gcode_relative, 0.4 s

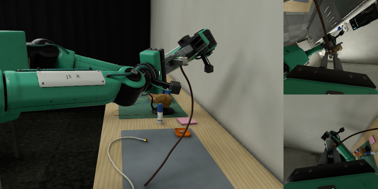R 587 368 347, -5 98 18, 0 18 -98, 16. L 579 409 356, 7 -98 -16, 78 -5 63, 17. Camera 991 -253 441, -62 74 -26, 77 64 0

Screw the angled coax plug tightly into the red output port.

T1 G91 G1 X0.0 Y0.1 Z0.0 A0.0 B0.0 C0.0 S0.0
T2 G91 G1 X0.3 Y-2.6 Z-0.6 A-0.4 B42.7 C7.5 S0.3
